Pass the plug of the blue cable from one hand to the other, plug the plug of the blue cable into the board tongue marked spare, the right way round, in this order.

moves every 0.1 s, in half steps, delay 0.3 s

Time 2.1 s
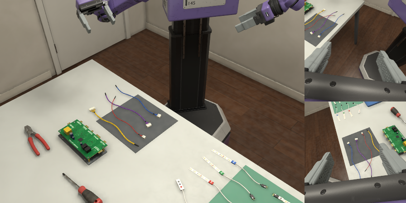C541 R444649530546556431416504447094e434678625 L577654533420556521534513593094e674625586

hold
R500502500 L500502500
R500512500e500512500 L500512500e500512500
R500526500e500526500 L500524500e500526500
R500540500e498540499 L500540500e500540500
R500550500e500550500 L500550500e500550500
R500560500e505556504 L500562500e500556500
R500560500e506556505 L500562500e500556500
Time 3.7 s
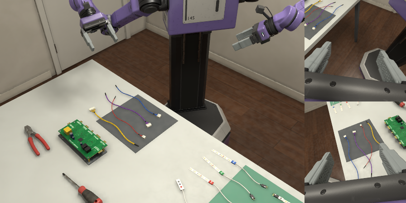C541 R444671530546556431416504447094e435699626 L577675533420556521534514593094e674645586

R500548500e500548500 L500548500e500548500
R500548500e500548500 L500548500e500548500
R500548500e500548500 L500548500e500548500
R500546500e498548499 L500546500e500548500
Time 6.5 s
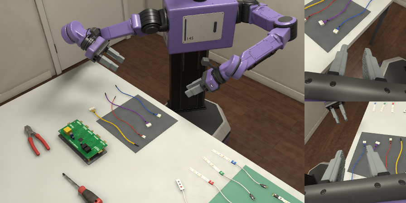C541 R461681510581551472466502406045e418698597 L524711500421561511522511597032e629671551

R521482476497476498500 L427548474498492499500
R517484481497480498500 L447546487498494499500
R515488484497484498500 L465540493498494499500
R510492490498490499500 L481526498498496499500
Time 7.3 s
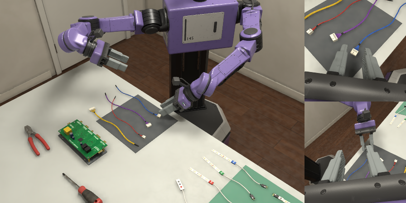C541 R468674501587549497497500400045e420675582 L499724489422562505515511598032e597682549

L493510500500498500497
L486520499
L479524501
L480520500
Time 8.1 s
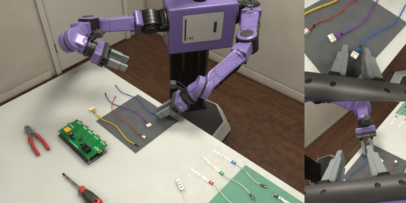C541 R468674501587549497497500400045e420675582 L496728489422563504514511598029e593684549

L502506517500500500500
hold
hold
R500500497
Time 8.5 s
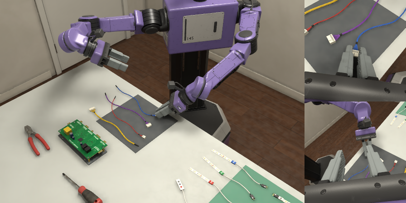C541 R468674501587549497497500400045e420675582 L495729489422562503513511598014e593685550

hold
hold
hold
L499502502500500500510
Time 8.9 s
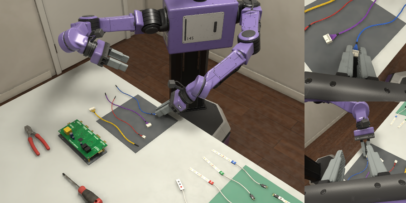C541 R468674501587549497497500400045e420675582 L495729491422562504513511598014e596684549

L499500502500500500506
L494500501
L492502501
L492502501
hold
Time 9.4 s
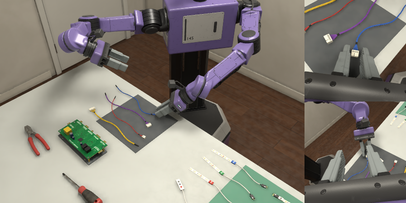C541 R468674501587549497497500400045e420675581 L495728491422562504513511599021e596684549

hold
L497502500500500500480
hold
hold
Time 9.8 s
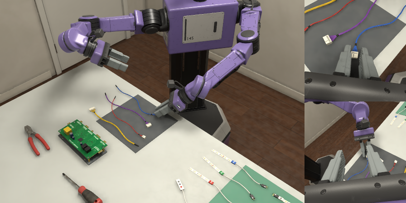C541 R468673501587549497497500400045e420675581 L494728491422562504513511598020e595684549

hold
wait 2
R510504500 L498474503501500498500
R523508500 L498444503503498500500e507462500
R536512500 L498408509506496499500e512436501
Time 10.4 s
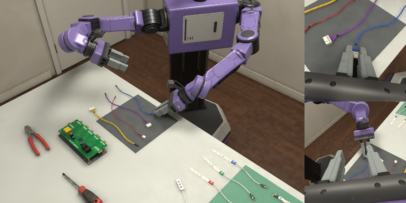C541 R468673501587549497497500400045e420675582 L494728491422562504513511598014e595684549

R543514500 L502388514506494499500e517430501
R548516499 L503378520507494500500e519426505
R550516498 L500374523508492499500e517430508
R547516498 L500374526508492499500e513430513
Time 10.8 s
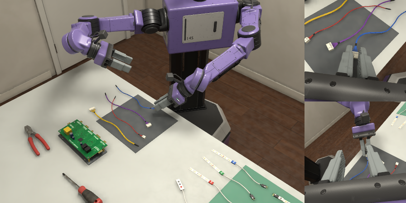C541 R472675501587549497497500400045e420675582 L494718492422563504512509599014e595679549

R541514499 L499378527508494499500e507434518
R534510501 L500388526507494500500
R530508500 L500400523
R526508500 L501420518504496501500
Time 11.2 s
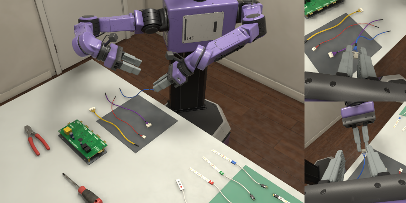C541 R481678500587549497497500400045e420675581 L494696496422563503507504600014e598666550

R521506499501500498500 L500440513
R513504500 L501464508503498500500
hold
hold
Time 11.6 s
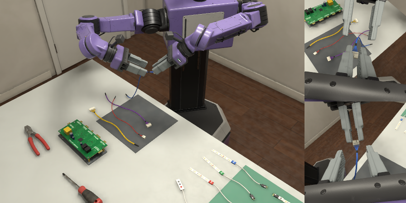C541 R486680500587549497497500400045e420675581 L494679500422563502504501600014e599656553

L500500500
hold
R503500500500500500482
R513502500500502500500
R524504501
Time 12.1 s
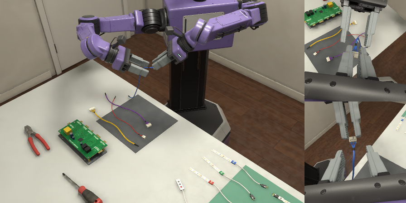C541 R487680500588548498497500400045e420674581 L494676500422563503503500600014e598654554

R529504502500502500500
R524502501
R520502500
R514500501
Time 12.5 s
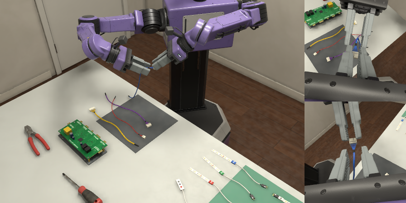C541 R489680500588548497496500400027e420674581 L494676500422563503503500600014e598654554

hold
R504500501
hold
R500500500500502500473
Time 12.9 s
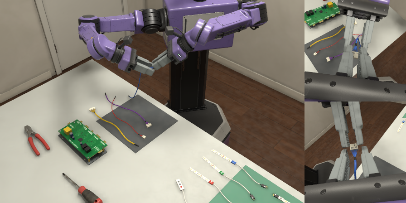C541 R493681500587548497496500400027e420674580 L494676500422563503503500600014e598654554

hold
hold
hold
hold
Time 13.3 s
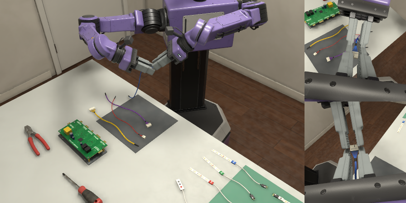C541 R493681500587548496495500400015e420674580 L494676500422563503503500600014e598654554

hold
L500500500500500500516
hold
hold
hold
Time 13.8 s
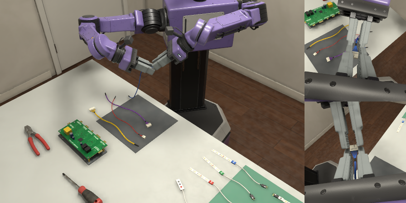C541 R493681500587548496495500400015e420674580 L494676500422563503504500600014e598654554

L513496500
L533488500
R487500497500502500500 L555482504
R459502494500508500500 L569482512
R426502488500514500500 L576486523
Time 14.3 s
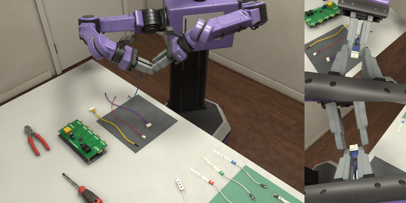C541 R493681500587548496495500400015e420674580 L494676500422563503504500600030e599654554

R397504483500520500500 L574488532
R381504481500524500500 L573490536e589478518
R376504480499524502500 L572490538
R373504481500524503500 L572492538
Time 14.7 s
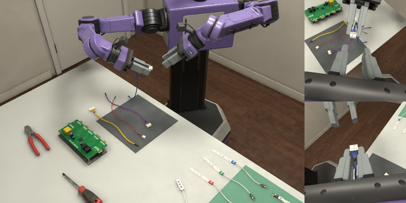C541 R487681499587548492491500400015e419677582 L505673502422563502503500600030e611651554

R373506481500526503500 L568494537
R373510481502526501500 L561494532
R373518481500526500500 L548496527
R377530483500526500500 L534496518
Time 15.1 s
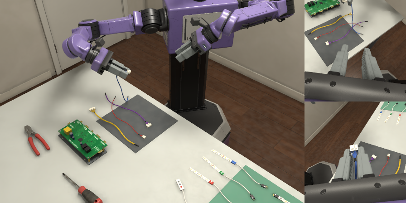C541 R465682496585548479477500403015e418682587 L518671508422563502503501600030e627648558

R381546484500528503500 L517498511
R389562487500528503500
R396576488502526501500
R401584492500526500500
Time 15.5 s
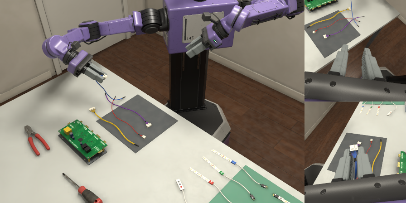C541 R443685493581548466462500408015e418685588 L527670513422563502503500600030e637648561

R405586492500526500500
R406588491500528503500
R407590489500528503500
R417590484500526503500
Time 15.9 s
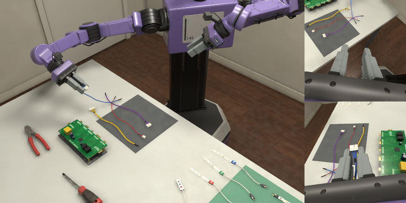C541 R424697490575548454447500415015e418688590 L528670514422563503504500600030e637647562

R432592473500520500500
R453582466500516500500
R472564461
R488546463500508503500
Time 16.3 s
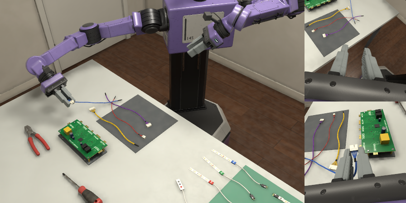C541 R408713489566549443434500425015e418689590 L528670514422563503504500600030e637647562

R500534467 L502500501
R503524477
R503512487499502502500
hold
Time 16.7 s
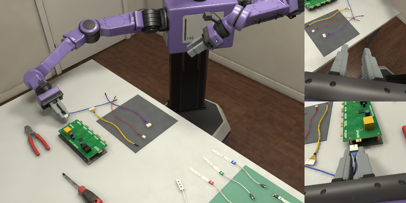C541 R402725483562549439429501429015e420680579 L528670514422563503504500600030e637647562

hold
hold
hold
R504500498500498500500e500504497
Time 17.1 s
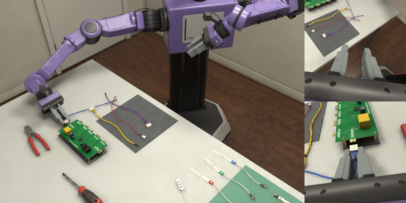C541 R402728480561549437428500430015e422679575 L528670514422563503504500600030e637647562

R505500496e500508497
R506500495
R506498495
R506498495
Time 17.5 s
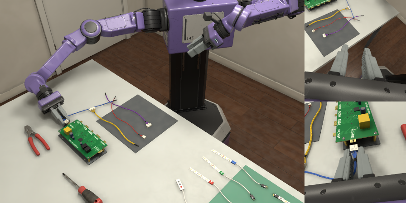C541 R402728480561549437428500430015e422679575 L528670514422563503504500600030e637648562

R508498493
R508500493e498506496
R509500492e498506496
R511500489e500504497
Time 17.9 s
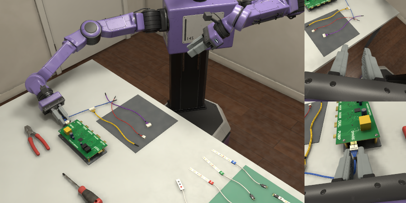C541 R403728479561549438429500430015e422680575 L528670514422563503504500600030e637648562

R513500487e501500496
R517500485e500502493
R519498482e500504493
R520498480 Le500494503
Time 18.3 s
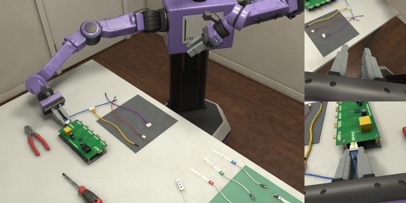C541 R404728478561549438429500430015e422680575 L527670514422563503504500600030e637648562

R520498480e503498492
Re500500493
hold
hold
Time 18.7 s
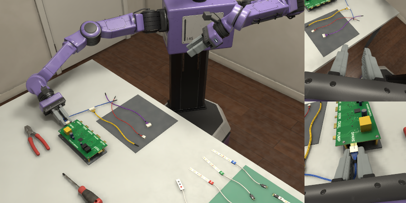C541 R404729478561549438429500430015e422681575 L527670514422563503504500600030e637648562

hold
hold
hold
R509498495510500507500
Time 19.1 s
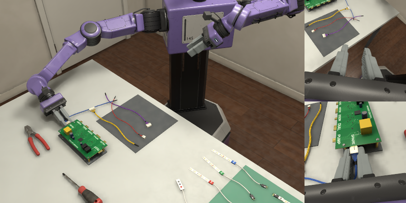C541 R405728477561549438429500430015e422681575 L528670514422563502503500600030e637647562

R508498496518502516500
R506498495523502523500
R506496495523500523500
R508498493515500517500
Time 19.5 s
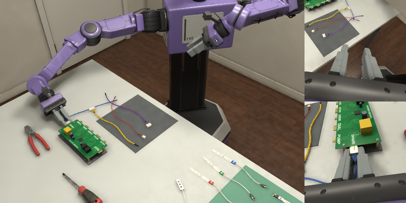C541 R405728477560550438429500430015e422681575 L528670514422563502503500600030e637647562

R508498493
hold
R509498492
R512498491
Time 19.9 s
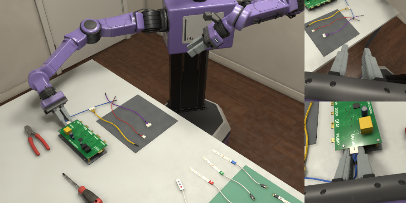C541 R405728477552566446428500430015e422678576 L528670514422563503504500600030e637647562

hold
R509498492
hold
hold
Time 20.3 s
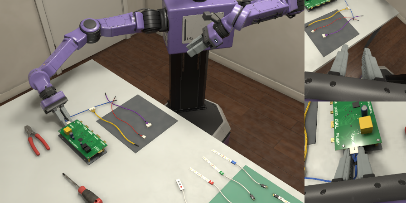C541 R405728477551567446428499431015e421678576 L527670514422563503504500600030e637647562

R504498498
R500498503
R499498504
R500498503
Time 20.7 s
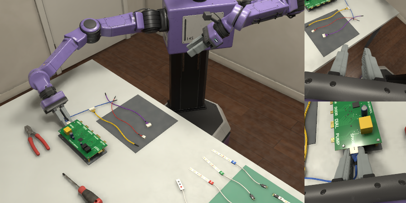C541 R405728477551567446428499431015e421678576 L528670514422563503504500600030e637647562

hold
hold
hold
R499498504
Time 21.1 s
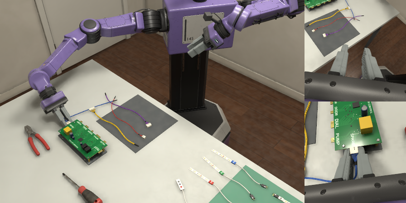C541 R405728477552566446428499431015e421678577 L528670513422563503503500600030e637647562

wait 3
R500498503
hold
R502498501
hold
R500498503500500500518
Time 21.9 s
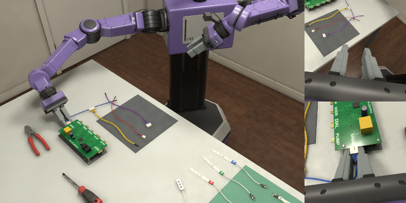C541 R405728477552566446428499431015e421678577 L528670513422563503504500600030e637647562

hold
hold
hold
R496492505502500501500
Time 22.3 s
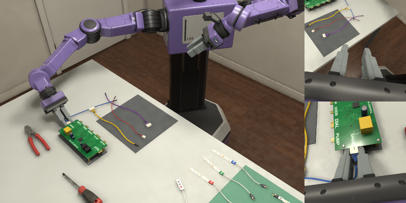C541 R405728477551566446428499431028e421678577 L528670514422563503504500600030e637647562

R491472515505498504500
R485446529508498506500
R489422540511500509500
R499410544513500510500
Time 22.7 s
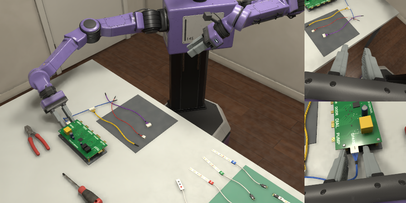C541 R405728477551567446428499431033e421678577 L528670514422563503504500600030e637647562

R507414543510500510500
R512426537511500509500
R511442529508500506500
R510458520506500505500
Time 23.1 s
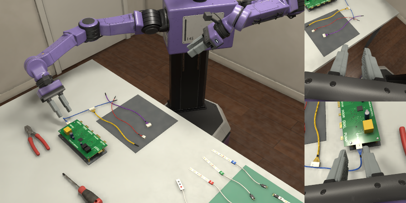C541 R403716483548572450428500430033e419680583 L528670514422563503504500600030e637647562

R506476512
hold
hold
hold
